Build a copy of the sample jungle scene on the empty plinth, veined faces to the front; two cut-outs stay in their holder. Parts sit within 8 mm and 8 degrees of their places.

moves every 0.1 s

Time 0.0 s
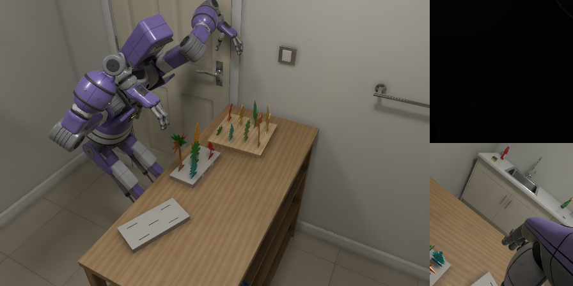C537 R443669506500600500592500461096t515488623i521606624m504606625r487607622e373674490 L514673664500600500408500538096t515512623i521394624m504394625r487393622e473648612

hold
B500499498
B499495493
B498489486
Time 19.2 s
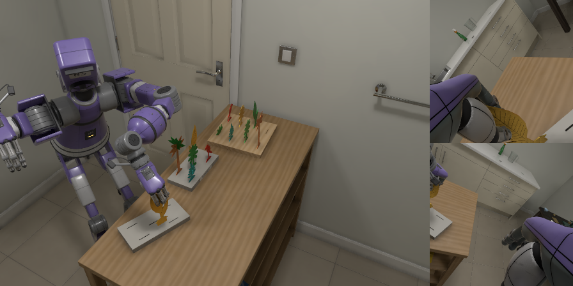C537 R346670457500600500563500423096t515488623i521606624m504606625r487607622e277674476 L447719454519598507442505581000t515461624i521446625m504447626r488453622e452672544

L464504471499504500500
L469505475499503500500
L479504482
L488503490500501500500
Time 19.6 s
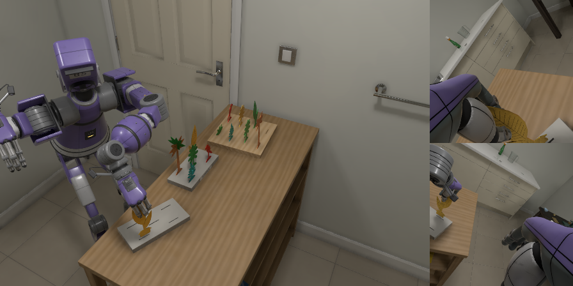C537 R345669457500600500563500423096t515488623i521606624m504606625r487607622e277674476 L436721445519598506445505583000t515461624i521446625m504447626r488453622e441675534

L495502496
L499501499499501500500
L500500500
hold
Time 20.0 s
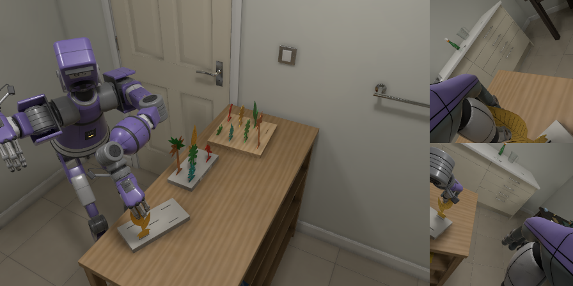C537 R346669457500600500563500423096t515488623i521606624m504606625r487607622e277674476 L435722444519598506446506584000t515461624i521446625m504447626r488453622e440676533

hold
hold
L500501501
L500502501
L500503501
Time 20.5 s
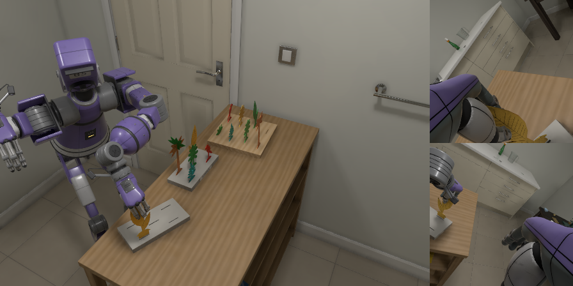C537 R346669457500600500563500423096t515488623i521606624m504606625r487607622e277674476 L435722444519598506446506584000t515461624i521446625m504447626r488453622e440676533

L500503501
L500502501
hold
hold
hold
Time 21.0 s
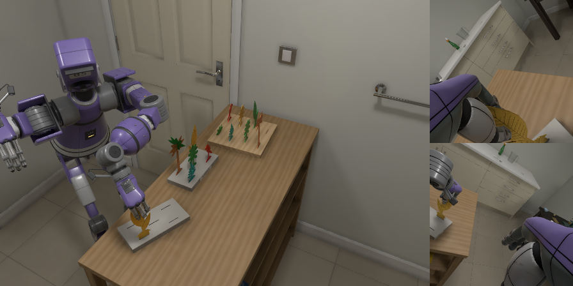C537 R346669457500600500563500423096t515488623i521606624m504606625r487607622e277674476 L435723445519598506446506584000t515461624i521446625m504447626r488453622e441676533

hold
L500500500
L500503500
L500505500
hold
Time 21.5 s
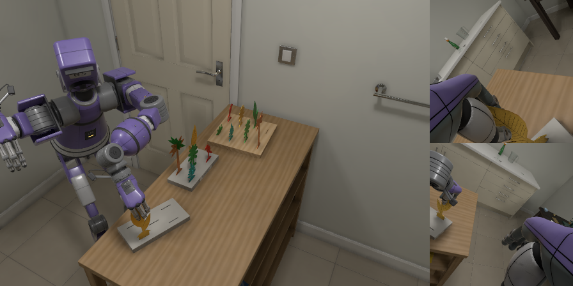C537 R346669457500600500563500423096t515488623i521606624m504606625r487607622e277674476 L435724445519598506446506584000t515461624i521446625m504447626r488453622e441677533

hold
hold
L500501500
L500503500
L500505500
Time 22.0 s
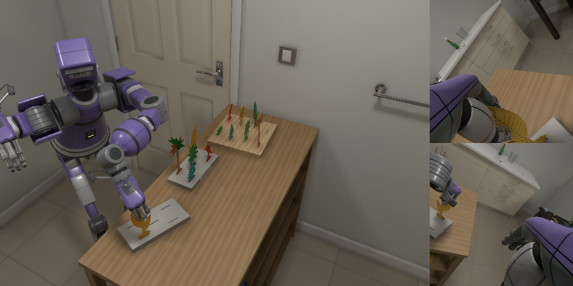C537 R346669457500600500563500423096t515488623i521606624m504606625r487607622e277674476 L435725445519598506446506584000t515461624i521446625m504447626r488453622e441677533

L500506500e499499499
L500506500
L500505500t501495499
L500504500
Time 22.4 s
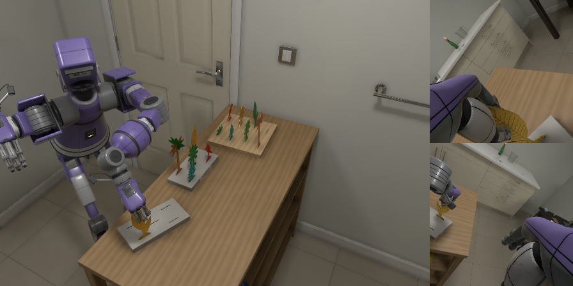C537 R346669457500600500563500423096t515488623i521606624m504606625r487607622e277674476 L435728445519598506446506584000t515460625i521446625m504447626r488453622e441677533

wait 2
Lt500497499
L500499500t500499500i500501500m500501500
Lt500501500i500499500m500499500r500499500
L500498500t500501500i500499500m500498500r500498500
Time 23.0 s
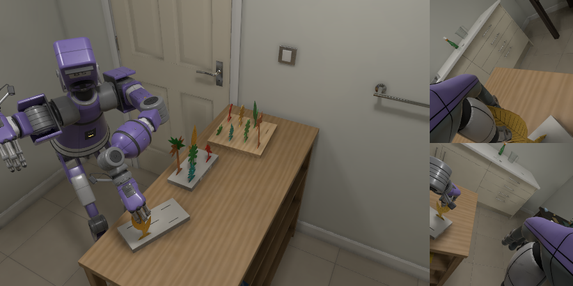C537 R346669457500600500563500423096t515488623i521606624m504606625r487607622e277674476 L435728445519598506446506584000t516461625i521445626m503447626r488453622e441677533

L502493501t500502500i500498500m500498500r500497500
L506486503t500502500i500497500m500497500r500497500
L514480511500499500500t500505500i500494500m500494500r500493500
L521479520500498500500t500508500i500491500m500490500r500488500
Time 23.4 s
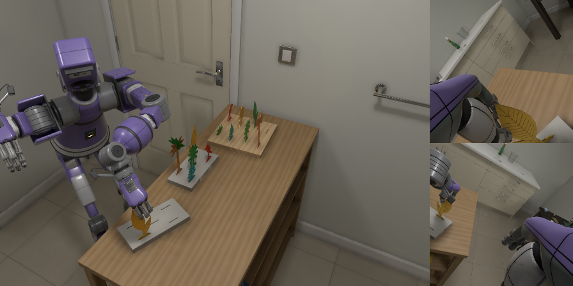C537 R345669457500600500563500423096t515488623i521606624m504606625r487607622e277674476 L438722447519598506445506584007t515464625i521442626m503443626r488448622e443675535

L528483531501496500500i500494500m500493500
L531489540501496500500r500491500e531487532
L532491544501496499500
L530492546502495500500
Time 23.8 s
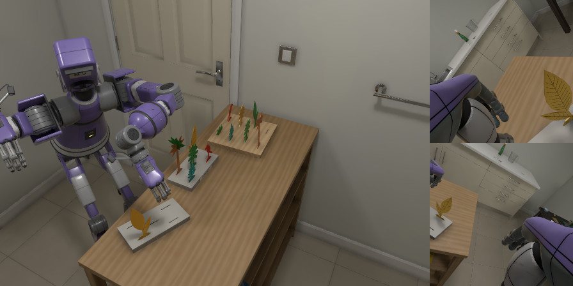C537 R346669457500600500563500423096t515488623i521606624m504606625r487607622e277674476 L451716463520598507441506581019t515470625i521436626m503436626r488436622e457670549

L528492547502495500500
L527492547502495500500e523494541
L526492548502495500500e520494543
L525492550502495500500e518496545
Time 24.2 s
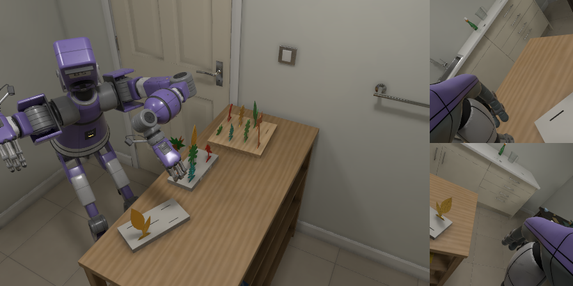C537 R346670457500600500563500423096t515488623i521606624m504606625r487607622e277674476 L463713484519598510435505576020t515471625i521436626m503436626r488435622e467668568

L523493549502496500500e515498545
L524492550501495500500
L523493550502495500500
L521493549502495500500
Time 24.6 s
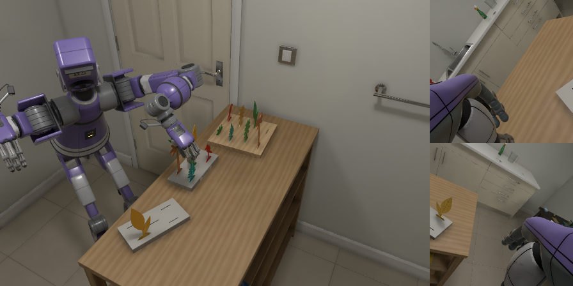C537 R346669457500600500563500423096t515488623i521606624m504606625r487607622e277674476 L473709506519597513430504571020t515471625i521436626m503436626r488435622e473668589

L521494549502495500500
L521497551502496500500e501508550
L520502551501496500500e497509549
L520505551501495500500
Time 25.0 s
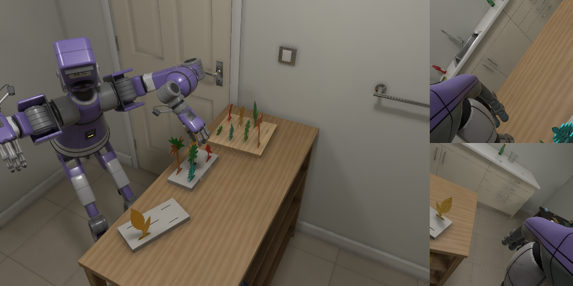C537 R346670457500600500563500423096t515488623i521606624m504606625r487607622e277674476 L482708528518597515426504567020t515471625i521436626m503436626r488435622e473672610

L520507551502495500500
L519507550502495500500
L518508551502495500500
L518508552502496500500
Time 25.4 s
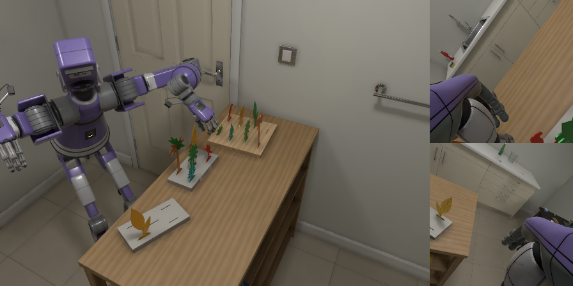C537 R346669457500600500563500423096t515488623i521606624m504606625r487607622e277674476 L490711551517597518421502561020t515471625i521436626m503436626r488435622e469682631

L518508550501496500500
L518508551501495500500
L518508550502495500500
L518508551502496499500
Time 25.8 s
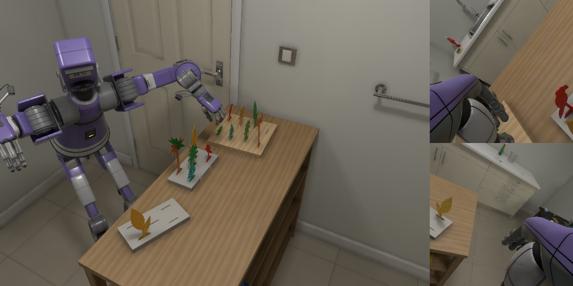C537 R346669457500600500563500423096t515488623i521606624m504606625r487607622e277674476 L498715574516597521417502556020t515471625i521436626m503436626r488435622e458692648

L518508551501496499500
L517508551501495500500
L517508552501495500500e472517521
L517507552501495500500e474517517
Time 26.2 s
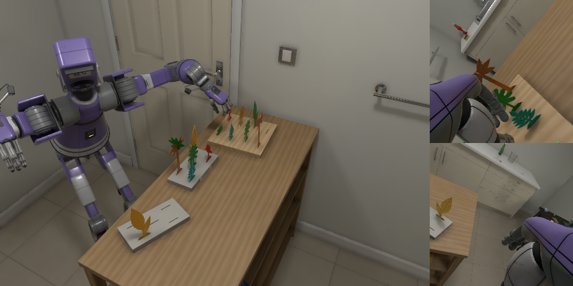C537 R346669457500600500563500423096t515488623i521606624m504606625r487607622e277674476 L505718597515596523413501550020t515471625i521436626m503436626r488435622e445699660

L517508551501496500500e476513514
L517508551502496500500e478511512
L517507550502495500500e481508510
L516507546501495500500e484506508
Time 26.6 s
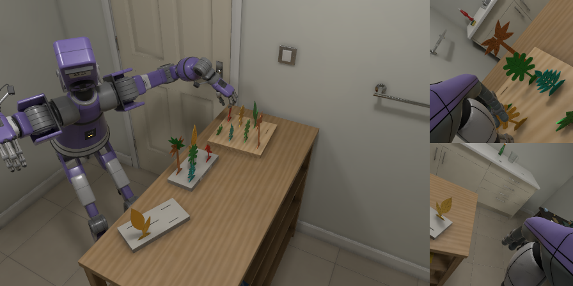C537 R346669457500600500563500423096t515488623i521606624m504606625r487607622e277674476 L513722620513596526410500544020t515471625i521436626m503436626r488435622e435704665

L511505533e491503504
L507503521501498499500e495502502
L503502510
L501501503
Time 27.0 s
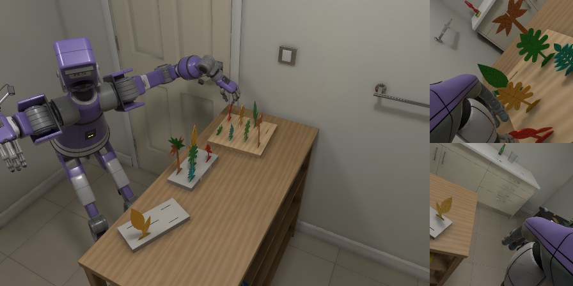C537 R346669457500600500563500423096t515488623i521606624m504606625r487607622e277674476 L516723630512596527409500541020t515471625i521436626m503436626r488435622e432706667

L500500500500500500500
hold
L500501500
L501508500
L501516499t500497500i500503500m501503500r500503500
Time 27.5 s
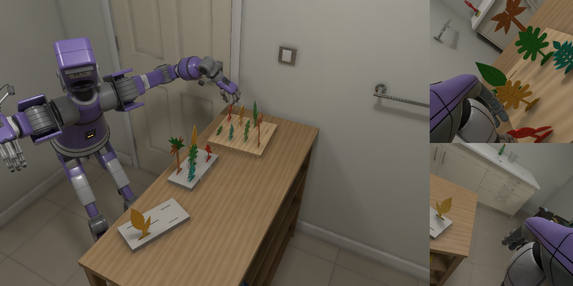C537 R346669457500600500563500423096t515488623i521606624m504606625r487607622e277674476 L516726630512596527409500541020t515471625i521436626m504436626r488435622e432706667

L501526499t500495499m501502499
L500532499t500497499m500503499e493508501
L500526500
L500515499
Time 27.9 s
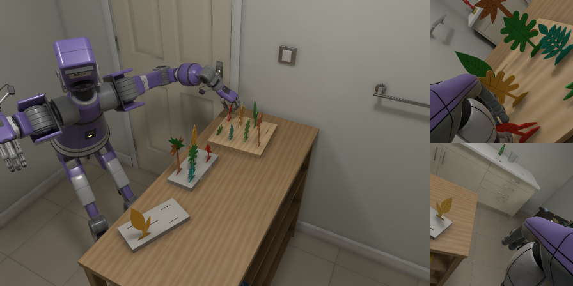C537 R346669457500600500563500423096t515488623i521606624m504606625r487607622e277674476 L517737630512596527409500541013t516467624i521439626m504439625r488438622e429708667

L500507500
hold
L500500500
Lt499499501i500504500m500502501r500503500
Lt499497501i500506500m500504501r500505500
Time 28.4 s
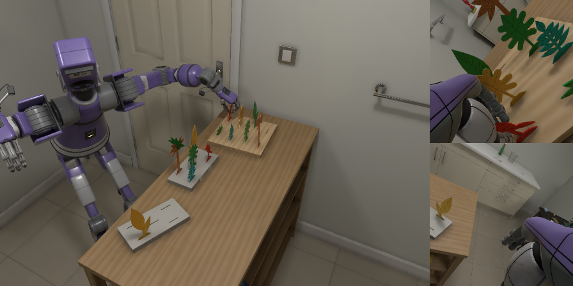C537 R346669457500600500563500423096t515488623i521606624m504606625r487607622e277674476 L517738630512596527409500541012t515467624i521440626m504440625r488439622e429708668

Lt500496500i500506500m500505500r500506500
Lt500494500i500506500m500506500r500506500
Lt500494500i500506500m500506500r500506500
Lt500494500m500505500
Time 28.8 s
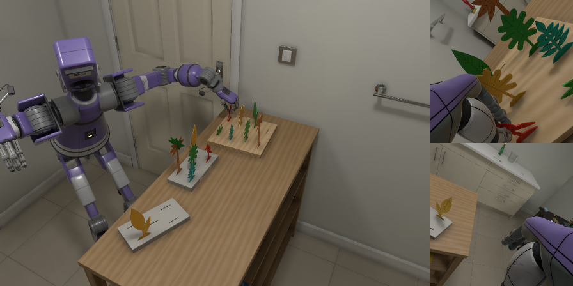C537 R346669457500600500563500423096t515488623i521606624m504606625r487607622e277674476 L517738630512596527409500541000t515462625i521447626m504446626r487447622e429708668

Lt500497499i499503499m500501499r500506500
Lt500496498
hold
L500498500i500502499
